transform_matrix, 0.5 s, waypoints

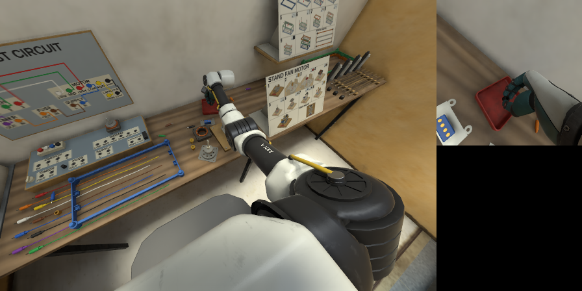R 683 -338 848, -1 0 -100, 100 10 -1, 7, tips 15 35 124, 24 57 125, 6 58 125, -10 42 56, -22 41 51. Base. Head -29 55. Camera 74 -37 1429, 47 -28 -84, -49 -87 2
matrix: -0.099 0.995 -0.009 0.683 0.995 0.099 0.002 -0.338 0.003 -0.009 -1.000 0.848; gripper: 0.007; thumb: 0.015 0.035 0.124; index: 0.024 0.057 0.125; middle: 0.006 0.058 0.125; ring: -0.010 0.042 0.056; little: -0.022 0.041 0.051
base: 0.000 0.000 0.000
head: -0.507 0.958

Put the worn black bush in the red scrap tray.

matrix: -0.100 0.995 -0.008 0.692 0.995 0.100 0.001 -0.340 0.001 -0.008 -1.000 0.823; gripper: 0.000; thumb: 0.016 0.044 0.121; index: 0.023 0.053 0.124; middle: 0.006 0.053 0.123; ring: -0.011 0.042 0.056; little: -0.021 0.040 0.052
